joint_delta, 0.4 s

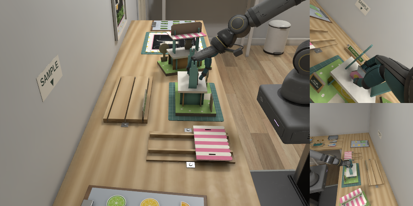R joints 31 -11 27 135 46 14 -44, 453 16 930, 14 6 -99, 99 2 14, 14, tips 13 26 104, 18 53 105, 3 53 105. Torso joints 468. Base. Camera 609 879 1385, 0 -84 -55, -100 1 -1

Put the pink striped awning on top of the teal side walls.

R567440543473463584556506t500497500i500503500m500503500 B500500500
